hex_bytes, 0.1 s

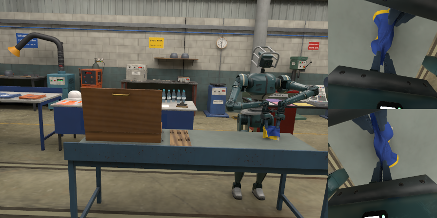R 939 569 2118, 12 99 -11, -8 -10 -99, 4. L 1028 565 2104, -15 98 -10, 8 11 99, 11. Base. Camera 663, 1 20 98, 100 -3 0

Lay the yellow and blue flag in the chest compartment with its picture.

82487A74E7C680B7EAF4680F78B74E82C80B7E3ECE800800800
